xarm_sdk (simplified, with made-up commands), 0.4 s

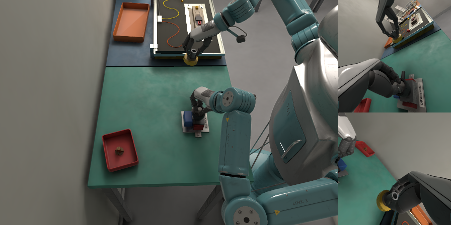R 493 -256 152, 20 -4 -98, 96 21 19, 13, tips 16 31 124, 23 60 125, 6 59 125. L 463 -41 89, 7 -5 -100, -65 76 -8, 3, tips 15 -36 125, 24 -52 123, 6 -56 123. Base. Camera 572 425 767, 0 -55 -84, -100 -4 3
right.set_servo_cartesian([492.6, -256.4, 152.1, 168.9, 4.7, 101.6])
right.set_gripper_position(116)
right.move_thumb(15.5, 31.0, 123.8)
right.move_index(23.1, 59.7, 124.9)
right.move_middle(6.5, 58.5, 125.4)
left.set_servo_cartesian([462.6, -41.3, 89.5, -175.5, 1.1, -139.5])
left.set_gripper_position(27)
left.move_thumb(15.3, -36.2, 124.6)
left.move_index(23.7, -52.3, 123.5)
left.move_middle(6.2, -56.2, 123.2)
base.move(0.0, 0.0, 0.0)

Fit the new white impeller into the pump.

right.set_servo_cartesian([493.8, -257.0, 151.4, 168.9, 4.6, 101.6])
right.set_gripper_position(0)
right.move_thumb(15.9, 41.2, 120.8)
right.move_index(22.7, 53.2, 123.0)
right.move_middle(6.2, 55.3, 124.3)
left.set_servo_cartesian([462.2, -39.4, 86.1, -176.4, 0.9, -139.4])
left.set_gripper_position(0)
left.move_thumb(16.2, -49.4, 120.8)
left.move_index(22.7, -50.0, 122.7)
left.move_middle(6.3, -51.5, 122.3)
base.move(0.0, -0.1, 0.0)
